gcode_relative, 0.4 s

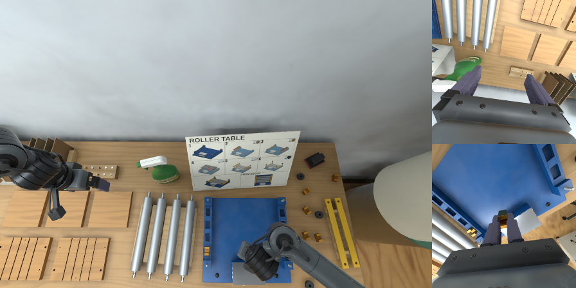R 133 -118 134, 0 1 -100, -46 -89 -1, 17. L 330 390 312, 0 0 -100, 0 100 0, 94. Base. Head 0 69. Camera 216 0 965, 36 0 -93, 0 -100 0

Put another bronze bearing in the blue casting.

T1 G91 G1 X20.6 Y69.7 Z-0.6 A-0.1 B0.2 C12.5 S8.4
